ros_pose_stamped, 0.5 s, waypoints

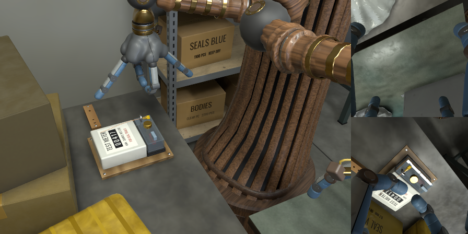R 573 -99 180, 4 4 -100, 33 94 6, 17, tips 0 -18 163, 146 0 158, 0 18 163, -144 0 159. L 645 574 264, 0 0 -100, 0 -100 0, 195, tips 0 110 179, 110 0 179, 0 -110 179, -110 0 179. Camera 1132 573 793, -55 -54 -64, -71 71 1
right_pose: {position: {x: 0.5735, y: -0.0986, z: 0.1800}, orientation: {x: 0.166, y: 0.986, z: 0.026, w: 0.018}}
right_gripper: {position: 0.0165}
right_thumb: {thumb_x: 0.0000, thumb_y: -0.0180, thumb_z: 0.1626}
right_index: {index_x: 0.1457, index_y: 0.0000, index_z: 0.1579}
right_middle: {middle_x: -0.0001, middle_y: 0.0181, middle_z: 0.1627}
right_ring: {ring_x: -0.1440, ring_y: 0.0001, ring_z: 0.1594}
left_pose: {position: {x: 0.6447, y: 0.5743, z: 0.2643}, orientation: {x: 1.000, y: 0.000, z: -0.001, w: 0.000}}
left_gripper: {position: 0.1954}
left_thumb: {thumb_x: 0.0000, thumb_y: 0.1098, thumb_z: 0.1788}
left_index: {index_x: 0.1099, index_y: 0.0000, index_z: 0.1788}
left_middle: {middle_x: 0.0000, middle_y: -0.1099, middle_z: 0.1788}
left_ring: {ring_x: -0.1099, ring_y: 0.0000, ring_z: 0.1788}

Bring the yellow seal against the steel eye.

right_pose: {position: {x: 0.5710, y: -0.0971, z: 0.1951}, orientation: {x: 0.167, y: 0.986, z: -0.001, w: 0.001}}
right_gripper: {position: 0.0164}
right_thumb: {thumb_x: 0.0000, thumb_y: -0.0178, thumb_z: 0.1626}
right_index: {index_x: 0.1452, index_y: 0.0000, index_z: 0.1585}
right_middle: {middle_x: 0.0003, middle_y: 0.0180, middle_z: 0.1628}
right_ring: {ring_x: -0.1469, ring_y: 0.0001, ring_z: 0.1565}
left_pose: {position: {x: 0.6447, y: 0.5744, z: 0.2645}, orientation: {x: 1.000, y: 0.000, z: -0.001, w: 0.001}}
